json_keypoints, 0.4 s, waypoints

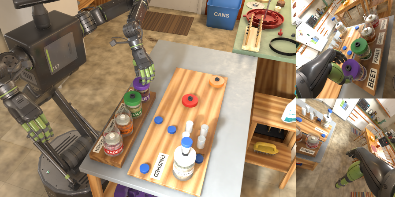R 359 -351 281, 0 0 -100, 100 0 0, 96, tips 15 -12 123, 21 106 124, 4 106 125, -13 107 122, -28 104 102. L 400 176 158, 2 0 -100, -89 46 -2, 56, tips 15 -12 124, 21 -82 125, 4 -82 125, -13 -83 121, -28 -85 110. Base. Camera 1018 -668 991, -42 61 -68, 83 56 0
{"right": {"points": [358.7, -351.4, 401.0, 300.5, -351.3, 281.1, 416.5, -351.3, 280.9], "thumb": [14.9, -12.0, 123.1], "index": [21.1, 105.6, 124.2], "middle": [3.9, 106.3, 125.3], "ring": [-12.5, 106.7, 121.6], "little": [-28.2, 104.4, 102.2]}, "left": {"points": [397.8, 176.6, 277.9, 366.4, 193.7, 157.2, 433.5, 158.9, 158.5], "thumb": [15.2, -11.7, 124.3], "index": [20.9, -82.2, 125.4], "middle": [3.8, -82.3, 125.1], "ring": [-12.6, -83.1, 121.4], "little": [-27.8, -85.3, 109.6]}, "base": [0.0, 0.0, 0.000]}

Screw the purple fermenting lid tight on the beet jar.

{"right": {"points": [358.6, -351.9, 401.2, 300.3, -351.6, 281.4, 416.3, -351.6, 281.0]}, "left": {"points": [398.3, 175.8, 261.0, 365.2, 189.7, 140.4, 435.7, 162.0, 141.6], "thumb": [15.3, -11.3, 124.3], "index": [20.9, -83.0, 125.4], "middle": [3.8, -82.4, 125.1], "ring": [-12.6, -82.9, 121.4], "little": [-27.8, -85.0, 108.8]}, "base": [0.0, 0.1, 0.000]}
